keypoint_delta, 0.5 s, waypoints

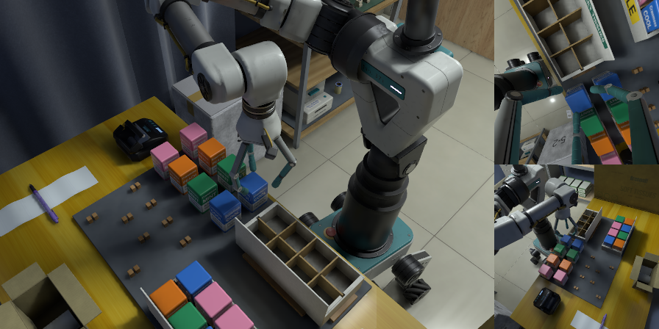R 19 704 574, 1 100 0, -97 1 26, 61, tips 0 -37 199, 32 18 199, -32 18 200. Base. Camera 822, 0 75 66, 100 1 0

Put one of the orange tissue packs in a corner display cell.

R438499583501501554498500448t500500500i500500500m500500500 B500500500
